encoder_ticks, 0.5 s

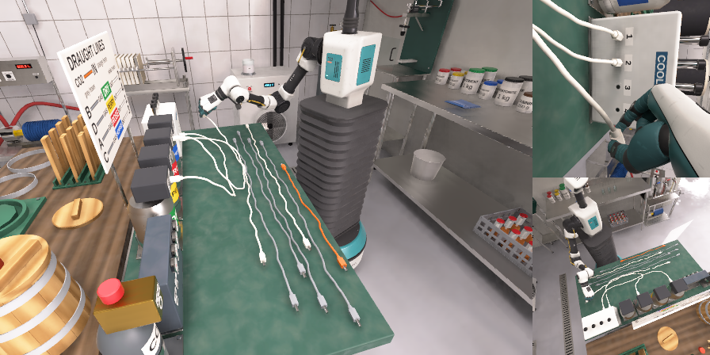R joints 12 28 107 -2 -70 -21, 509 -464 933, 15 -68 -72, 97 23 0, 4, tips 15 34 124, 16 60 125, 7 45 63, -10 42 56, -22 42 51. Torso joints 344. Base. Camera 1044 814 1444, -49 -67 -56, -80 60 -1
2186,2371,3265,2029,1251,1807,4,15,34,124,16,60,125,7,45,63,-10,42,56,-22,42,51,344,0,0,2048

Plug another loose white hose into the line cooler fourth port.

2110,2546,3300,2322,1403,1686,0,19,65,109,22,29,109,7,45,63,-10,41,57,-21,41,51,344,0,0,2048
